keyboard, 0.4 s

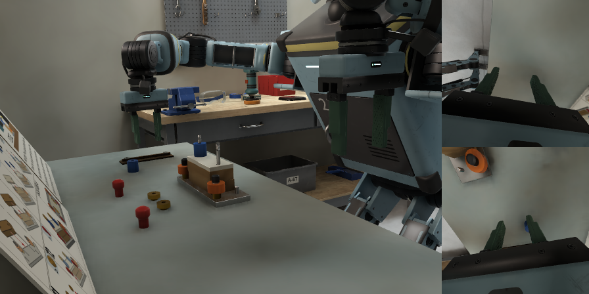R -197 190 1029, 1 100 0, -89 1 -45, 44. L 189 123 557, 0 100 0, -89 0 -45, 65. Base. Camera 290, -1 21 98, 100 5 0

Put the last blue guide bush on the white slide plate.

R> a49 f32 w39
